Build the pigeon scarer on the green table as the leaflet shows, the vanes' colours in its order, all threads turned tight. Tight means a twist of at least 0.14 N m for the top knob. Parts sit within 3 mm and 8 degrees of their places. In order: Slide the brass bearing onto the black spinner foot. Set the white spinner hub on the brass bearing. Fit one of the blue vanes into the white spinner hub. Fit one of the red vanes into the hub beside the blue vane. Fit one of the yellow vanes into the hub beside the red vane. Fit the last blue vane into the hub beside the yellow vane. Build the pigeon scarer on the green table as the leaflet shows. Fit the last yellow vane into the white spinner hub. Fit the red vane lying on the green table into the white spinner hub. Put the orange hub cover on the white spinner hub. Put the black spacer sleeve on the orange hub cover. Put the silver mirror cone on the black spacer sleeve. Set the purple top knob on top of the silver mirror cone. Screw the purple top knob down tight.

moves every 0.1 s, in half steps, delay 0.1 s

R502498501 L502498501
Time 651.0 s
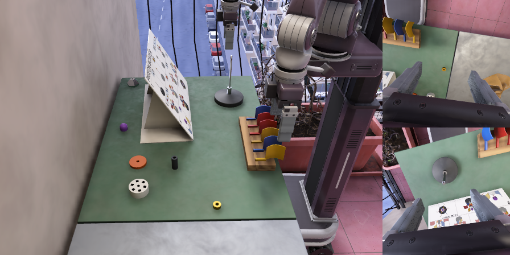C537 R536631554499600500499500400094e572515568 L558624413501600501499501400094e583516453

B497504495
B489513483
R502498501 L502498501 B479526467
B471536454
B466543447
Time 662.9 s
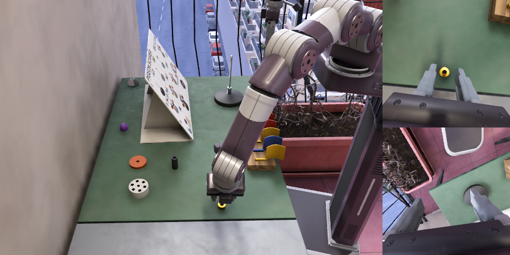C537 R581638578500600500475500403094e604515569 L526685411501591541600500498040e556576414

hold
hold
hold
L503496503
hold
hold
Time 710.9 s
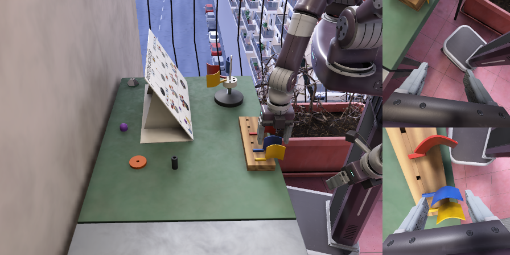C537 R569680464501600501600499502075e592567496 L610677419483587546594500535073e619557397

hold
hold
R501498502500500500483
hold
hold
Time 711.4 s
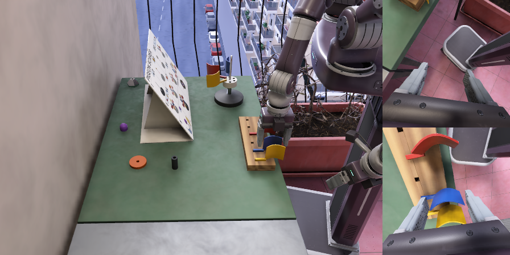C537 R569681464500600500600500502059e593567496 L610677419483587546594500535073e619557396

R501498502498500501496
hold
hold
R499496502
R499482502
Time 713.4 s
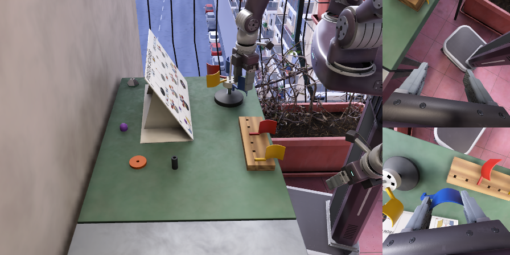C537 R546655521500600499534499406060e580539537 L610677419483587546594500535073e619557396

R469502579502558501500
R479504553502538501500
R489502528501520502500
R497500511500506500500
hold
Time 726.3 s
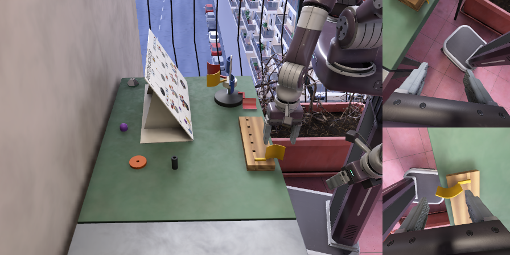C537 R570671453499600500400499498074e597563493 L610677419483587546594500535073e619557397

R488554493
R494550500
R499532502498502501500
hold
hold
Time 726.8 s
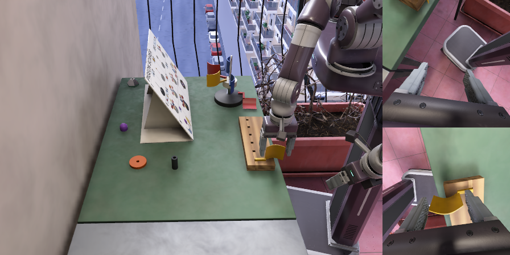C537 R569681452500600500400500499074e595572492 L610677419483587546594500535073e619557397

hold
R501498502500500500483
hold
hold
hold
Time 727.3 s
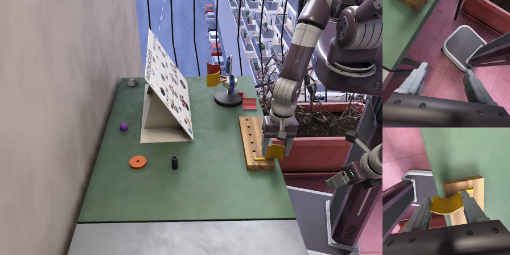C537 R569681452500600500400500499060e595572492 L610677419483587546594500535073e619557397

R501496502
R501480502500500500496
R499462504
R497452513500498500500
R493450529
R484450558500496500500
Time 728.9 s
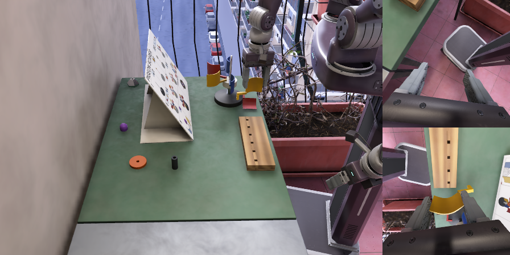C537 R556647512499600499402499480060e589531531 L610677419483587546594500535073e619557396

R498446623502482499500
R505456625502480499500
R509474626502478499500
R510506624502478499500
R511538617502480499500
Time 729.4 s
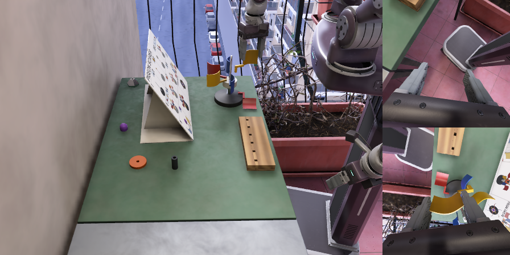C537 R557639543499600499407499463060e593522550 L610677419483587546594500535073e619557396

R507564604502482499500e456536551
R501574587502486501500e448548547
R497564565502490501500e458546536
R499546544502494501500e474534526 L501500502
R500522523e487518512
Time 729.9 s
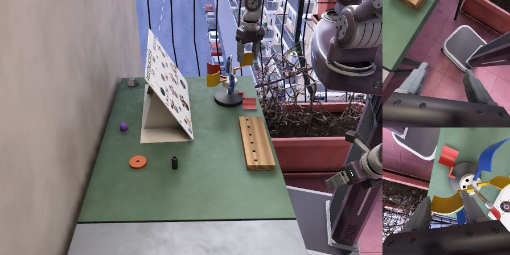C537 R557654563500600499412499453060e584532561 L610677419483587546594500535073e619557396

R500508508e495506503
Re498502501
hold
L497498503
R502508501501502498500 L477500508500498500500
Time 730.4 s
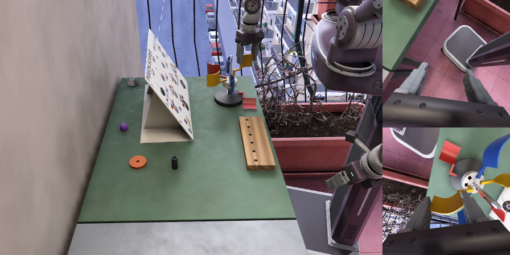C537 R557655564499600500412499452060e583533562 L609677419483587546594500535073e619557396

R504516501 L452500515500496500500
R504518499501502498500 L419502522500494500500
R501514502 L392502531498490501500
R499514502 L378502533498488501500
R501516504 L373500536499486502500
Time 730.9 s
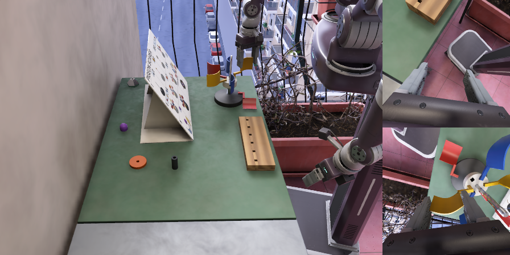C537 R557659563501600501411501454060e580536561 L588678425481588544591499541073e599558400

R502520501 L373496536499486502500
R502520501 L373494534499484502500
R502514501 L371492535499484504500
L371492535499482504500
L373490534499480502500
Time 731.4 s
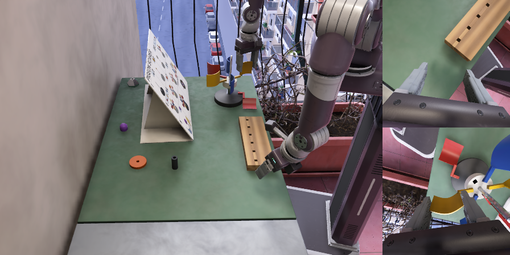C537 R557663563501600501411501453060e578539561 L555678433476588540585499553073e573557415

L373488534499478502500
L373486534499478502500
L373486534499476502500
L373488534501472502500
L373490534500470500500
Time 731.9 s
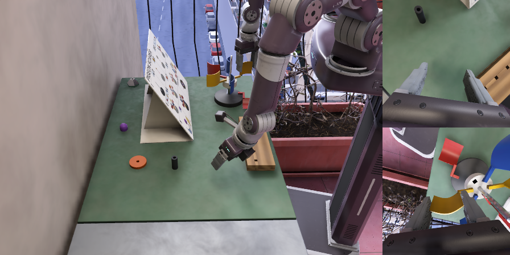C537 R557663564501600501411501454060e578539561 L522676441469589533572499569073e556557431

L371494535498470501500
L373498534498470501500
L374506534498468501500
L374512532499468498500
L374518532499468498500
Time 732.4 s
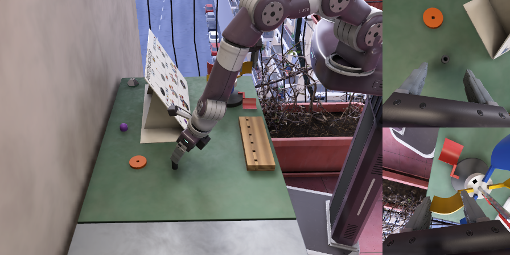C537 R557663564501600501411501454060e579539561 L490678449464591522551499586073e542563445

L378524531498468501500
L384526531498472501500
L394526529498476501500
L418520520498480501500
L445514513499486502500
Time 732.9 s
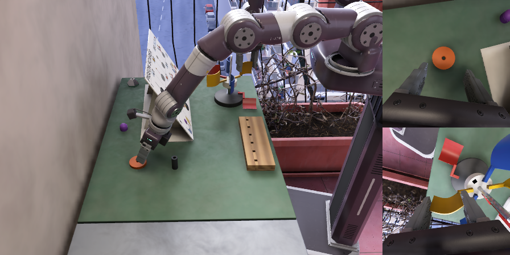C537 R557663564501600501411501454060e579539561 L462685455462592513531499595073e534584455

L472504505499492502500
hold
hold
hold
hold
hold
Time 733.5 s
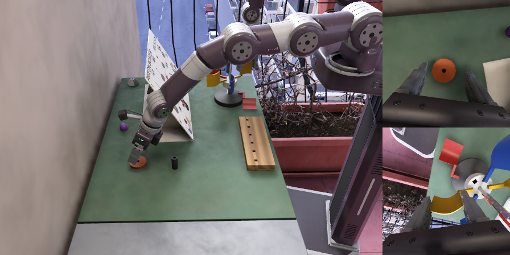C537 R557663564501600501411501454060e579539561 L458686456461591511527500596073e534589456

hold
R504498501 L506496500
hold
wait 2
R502500499500500500514
hold
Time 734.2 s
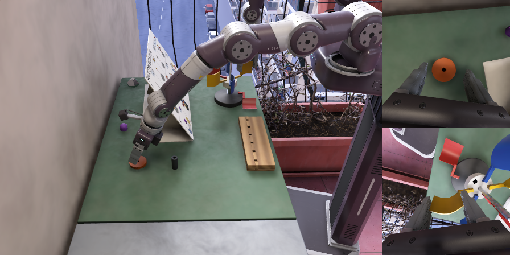C537 R557663564501600501411501454060e579539561 L459686456461591511527500596073e534588456

hold
R502498501
R502494501 L504496499500502500500
R502480501 L518484489500510500500
R504464501 L534470479501522502500
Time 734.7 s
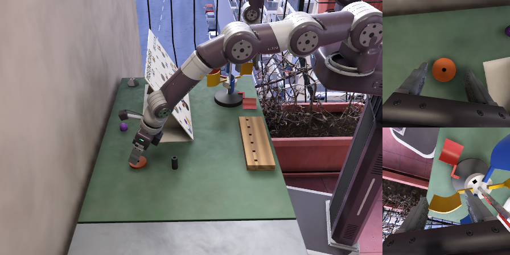C537 R557662563501600501411501454074e579538561 L460685455462592512530500595073e534586455

R512456499 L554452463501536502500
R520454497 L571442454500548500500
R526456495 L576436451499550498500
R529462494 L572440454499548498500
R532470496 L559454464499538498500
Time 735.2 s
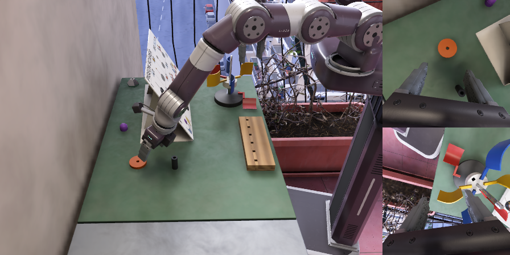C537 R562651562500600501411501454074e587528560 L475671444468591526563500577073e538566443

R528476497 L541468476499528498500
R518486499 L522484490
L510492497
hold
hold
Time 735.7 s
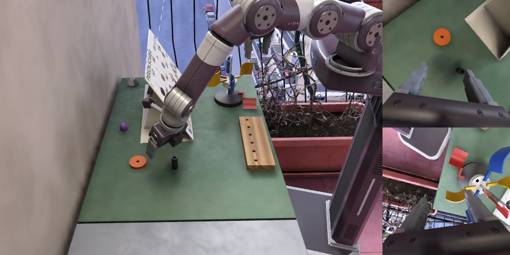C537 R566648562501600501411501454074e591525559 L480667441472591529572500569073e540562439

B499500499
B493500490
B483499473
B471499455
L509492504501500502500 B463499442
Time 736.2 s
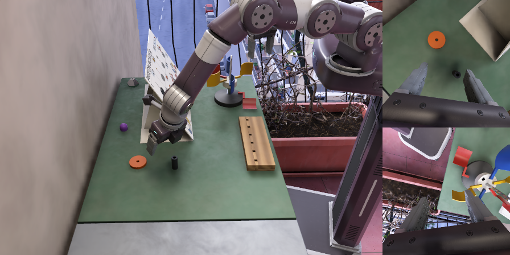C537 R575648565501600501408502460074e601525561 L481668450475592531577499564073e542561445

B459499437
R504498499 B461499439
B467499448
L496504499 B477499463
B489499482
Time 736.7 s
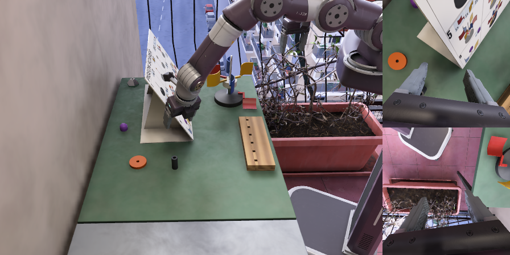C537 R607647572501600501402501478074e629525563 L493667477480591536588500548073e549562460

hold
hold
hold
hold
hold
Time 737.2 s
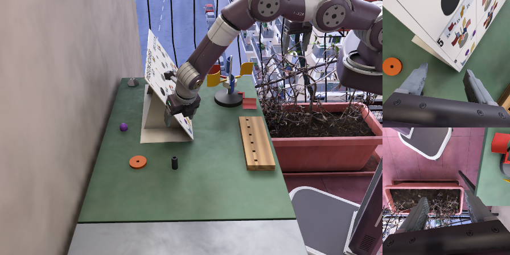C537 R606648572501600501402501479074e630525563 L492668479481591536588500547073e549562461

hold
hold
hold
hold
hold
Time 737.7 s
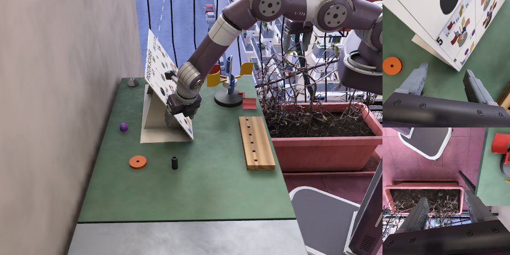C537 R607648572501600501402501479074e630525563 L492667479481591536588500547073e549562461

R486532485503486510500
R467566470505468517500
R458582459506452521500
R453578457508440521500e441568481
R450574453511428524500
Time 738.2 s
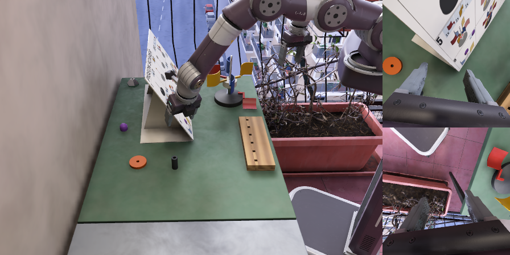C537 R598663565488599503414491450074e620537560 L492667478481591536588500547073e549562461

R446572452516422527500
R441566452520422530500
R438560453525428533500
R435556449527434540500
R432548448529442548500
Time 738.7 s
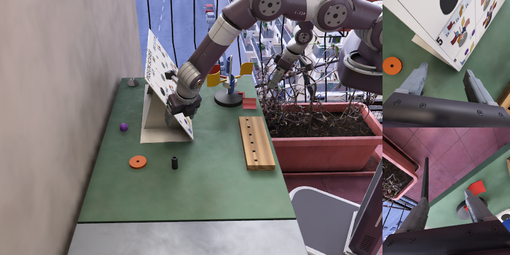C537 R582680552460591505465490407074e610558549 L492667478481591536588500547073e549562461

R444532453528456549500
R456516460521470548500
R468506467515480541500
R478502473511486532500
R490500484505492519500
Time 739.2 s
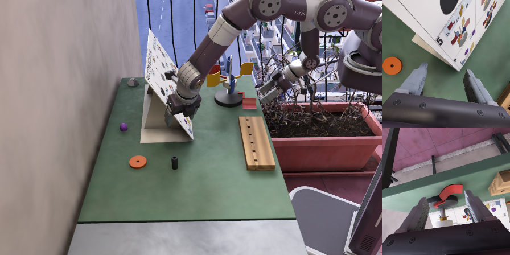C537 R571685542428570505492499400074e609576538 L492667478481591536588500547073e549562461

R498500494
hold
hold
R488510501
R473524499
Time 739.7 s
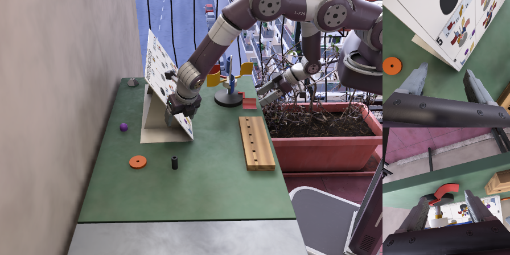C537 R570686541426567505493500400074e609578538 L492667478481591536588500547073e549562461

R467528501
R471526501
R478518502
R486514502
R494506502
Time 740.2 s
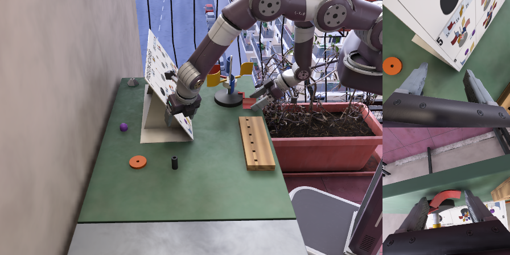C537 R562692541426567505493500400074e607584539 L492667479481591536588500547073e549562461

hold
hold
hold
R500500500501500502482
hold
hold
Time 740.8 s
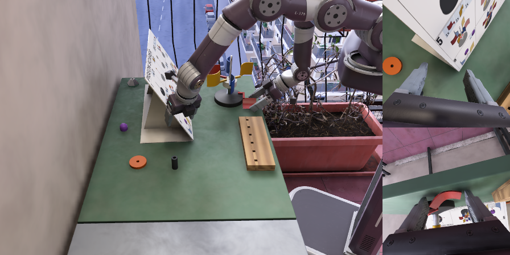C537 R562692541426567505494500400058e607585539 L492667478481591536588500547073e549562461

R502500501500502500495
hold
hold
R504494499
R505482495
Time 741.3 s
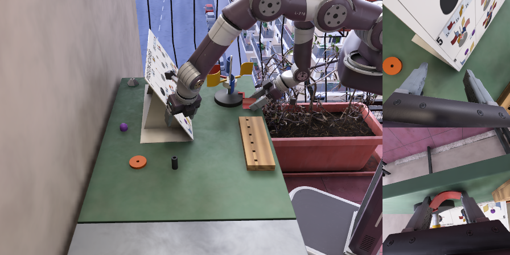C537 R562692541426567505493500400058e607584538 L492667478481591536588500547073e549562461

R504466484
R503456474
R504458470
R502462470
R501472479
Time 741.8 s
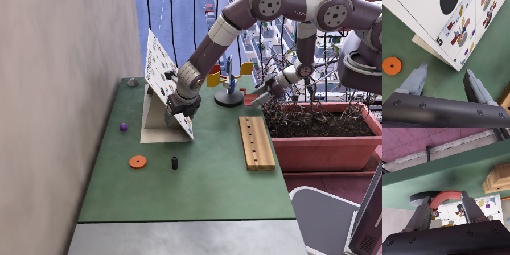C537 R563684536426567505493500400058e609575533 L492667478481591536588500547073e549562461

hold
R502496499
hold
hold
hold
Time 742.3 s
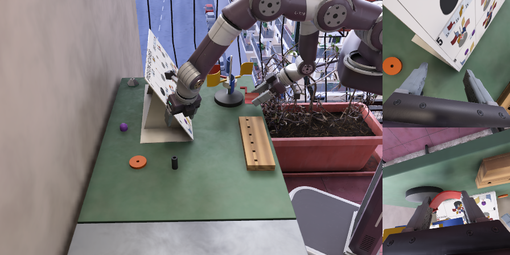C537 R562681534426567505493500400058e609574531 L492667479481591536588500547073e549562461

Re504500501
Re516502504 Le498504501
R502498485499494490500
R499498457495484472500
R500494438495478460500
R501480435496474455500
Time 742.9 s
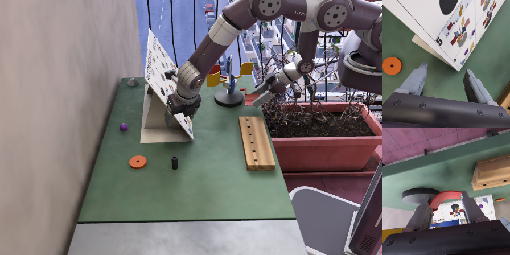C537 R562681528434575499499499400058e611568531 L492667479481591536588500547073e549562461

R505466443500472454500
R510454452502472454500
R512444466507472457500e517450502 Le500500500
R517434477509474458500
R521428484511476462500
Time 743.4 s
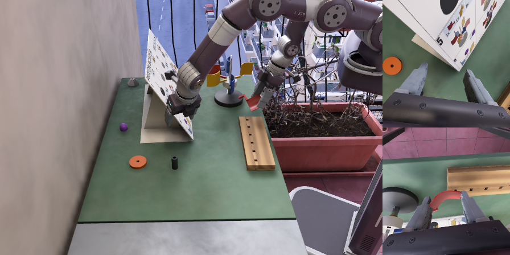C537 R564671516469595491523498403058e613553530 L492667478481591536588500547073e549562461

R521426492511478464500
R521426503512480468500
R520426507513482472500
R519442507511486478500
R512470505
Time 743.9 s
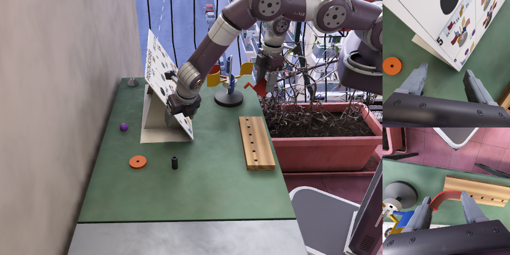C537 R568653515497600498539500408058e615543530 L492667478481591536588500547073e549562461

hold
hold
hold
B507502505
B518505514
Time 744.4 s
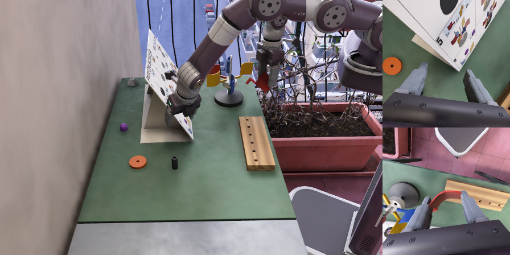C537 R569651516500600500541500409058e614543530 L492667478481591536588500547073e549562461

B531508525
B541511533
R492502502499500498500 B550515540
B556517544
B559517546
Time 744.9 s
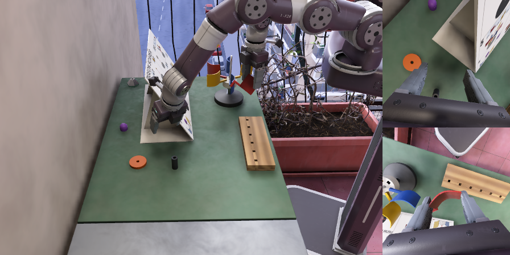C537 R548651510500600500550500414058e588543528 L476667465477591534582500557073e532562452

R504498501 B558517546
B553516543
B546514537
B537510530
B525507520
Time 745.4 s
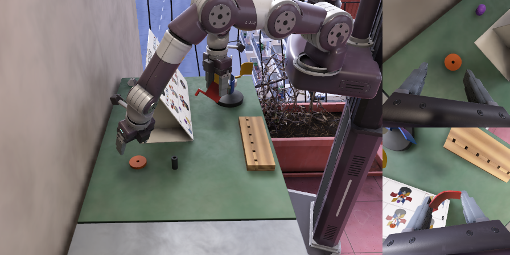C537 R519651498501600500563500422058e559543523 L455668442472591530573500568073e514561439

B512503510
hold
hold
hold
hold
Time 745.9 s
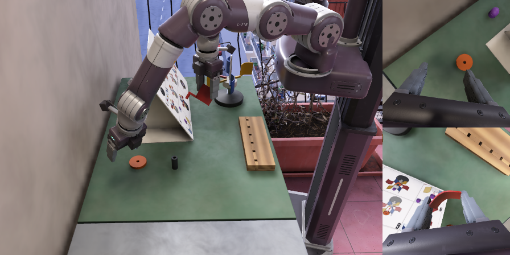C537 R516651495500600500565500424058e555543522 L453667438471591529571500570073e512562437

hold
hold
hold
hold
R520490520501500498500
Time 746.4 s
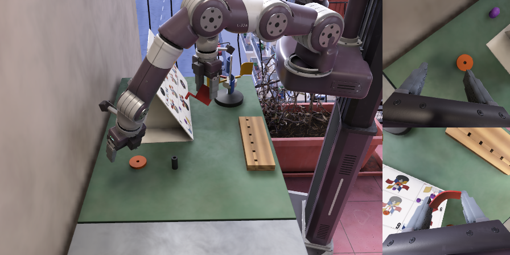C537 R515651495500600500565500424058e555543522 L452667438472591529571500570073e512562437

R536482542505500495500
R557474565510500489500
R574468584512498484500
R589464592514498482500
R596464596518498481500
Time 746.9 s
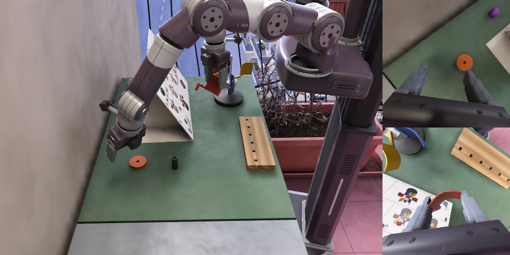C537 R527646510508600506565499424058e561533529 L452667438472591529571500570073e512562437

R602468595521498478500
R605474592522498473500
R605486592527498468500
R597500590531498463500
R573522586533498462500e449538489 Le500502500
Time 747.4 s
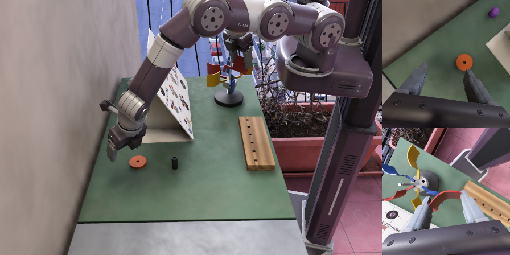C537 R553640533529593524566499425058e566527535 L452667438471591529571500570073e512562437

R544538579531496463500e421560482 Le500502500
R519540563525496470500e424564485
R502530547518498483500e442550493 Le502500499
R501516527511498493500e468530496 L502496501
R503506512e487514499
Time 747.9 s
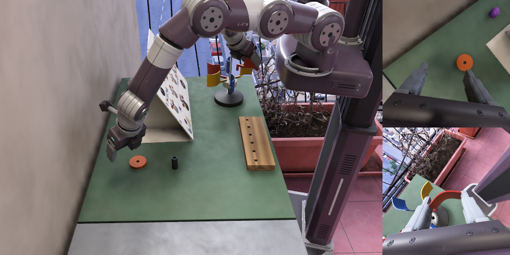C537 R559648549550575544567498426058e551540532 L452668438471591529571500570073e512562437

Re498502501
hold
R502500499
R498508494
R495518489
